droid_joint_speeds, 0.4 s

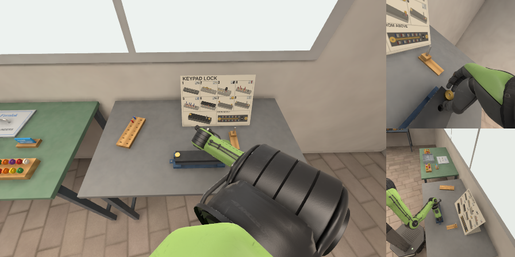R joints -11 33 102 -111 124, 288 -441 76, 1 -4 -100, -54 -84 3, 31, tips 15 23 124, 24 70 125, 6 70 125, -10 41 61. Torso joints 888. Base. Head -46 52. Camera 103 -55 787, 43 -45 -78, -72 -70 0

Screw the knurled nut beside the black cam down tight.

[-0.53, 0.29, 0.37, 0.85, -0.85, 0.67, 0.000, 0.000, 0.000, 0.000, 0.000, 0.000, 0.000, 0.000, 0.000, 0.000, -0.001, 0.005, 0.000, 0.000, 0.000, 0.000, 0.00, 0.00]
